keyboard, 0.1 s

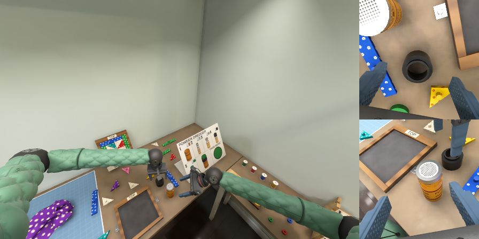R 11 707 362, -81 59 3, 4 0 100, 80. L -137 745 442, 0 100 0, -99 0 -11, 85. Base. Camera 1644, 0 55 83, 100 0 0

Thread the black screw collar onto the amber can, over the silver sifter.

R> a1 f7 w2 e3 j3
